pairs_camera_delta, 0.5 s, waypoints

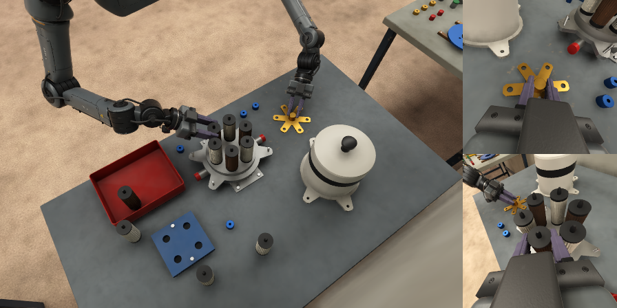R -60 -80 995, 85 20 48, 7 88 -48, 43. L 242 -158 1181, -25 96 13, -95 -27 16, 25. Base. Camera 994, -1 -48 -88

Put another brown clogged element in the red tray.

R: position x=-1 y=-9 z=-16 rotation rx=+0.0 ry=+0.0 rz=+0.1 grip=-10 | L: position x=-1 y=+0 z=+1 rotation rx=+0.3 ry=+0.0 rz=+0.0 grip=-25 | base forward=+0 left=+0 turn_left=+0.0
